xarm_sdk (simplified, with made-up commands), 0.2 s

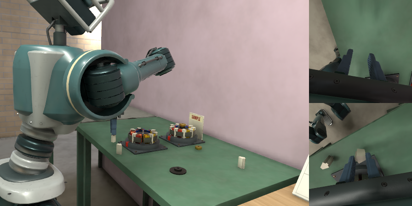R 330 152 891, 2 0 -100, 41 91 1, 24. L 417 367 951, 0 0 -100, 84 -54 1, 35. Base. Camera -286 -784 1206, 67 73 -16, 74 -67 5
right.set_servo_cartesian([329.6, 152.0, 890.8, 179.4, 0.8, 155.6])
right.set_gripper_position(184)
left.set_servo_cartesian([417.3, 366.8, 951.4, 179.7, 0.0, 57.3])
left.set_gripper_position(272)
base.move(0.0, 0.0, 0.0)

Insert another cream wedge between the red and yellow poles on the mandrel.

right.set_servo_cartesian([340.3, 136.2, 928.3, 179.5, 0.5, 151.4])
right.set_gripper_position(0)
left.set_servo_cartesian([417.3, 366.7, 951.5, 179.7, 0.0, 57.3])
base.move(-0.2, -0.2, 0.0)
